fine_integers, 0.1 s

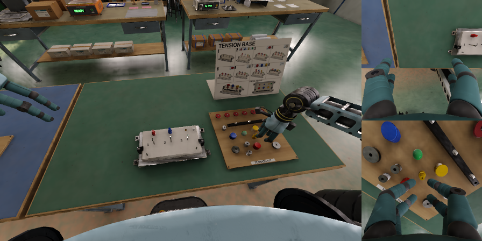R 362 -417 56, 0 0 -100, 72 -69 0, 21, tips 18 -19 131, 19 18 131, -19 18 131, -19 -18 131. L 378 361 311, 0 0 -100, 0 -100 0, 112, tips 19 66 131, 19 -66 131, -19 -66 131, -19 66 131. Base. Camera 124 -10 570, 57 -8 -81, -13 -99 0
36179,-41742,5602,28872,12347,26,2107,1833,-1877,13097,1857,1850,13085,-1857,1802,13090,-1857,-1800,13089,37821,36091,31079,-31406,-2,31,11170,1856,6611,13104,1857,-6610,13103,-1857,-6609,13103,-1857,6614,13101,0,0,0

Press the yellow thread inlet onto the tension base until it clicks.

36166,-41738,4253,28875,12346,28,2117,1831,-1901,13104,1857,1859,13080,-1857,1750,13043,-1857,-1750,13043,37833,36079,31077,-31408,-2,36,11170,1856,6611,13104,1857,-6610,13103,-1857,-6609,13103,-1857,6615,13101,-14,-19,1
